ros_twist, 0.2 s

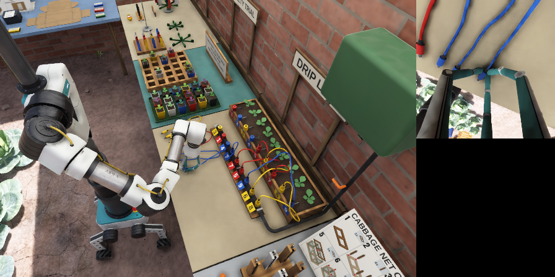R 438 -53 12, -24 -2 -97, 13 -99 -1, 8, tips 0 -13 199, 7 6 196, -3 8 198. Base. Camera 436 -760 1156, 10 61 -79, 98 -18 -1

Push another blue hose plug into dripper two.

twist: {linear: {x: 0.030, y: 0.018, z: 0.108}, angular: {x: 0.05, y: -0.18, z: 0.09}}
gripper: {position: 0.000}
thumb: {thumb_x: 0.000, thumb_y: -0.028, thumb_z: 0.012}
index: {index_x: 0.034, index_y: 0.020, index_z: 0.018}
middle: {middle_x: -0.034, middle_y: 0.020, middle_z: 0.021}
cmd_vel: {linear: {x: 0.000, y: 0.000}, angular: {z: 0.00}}
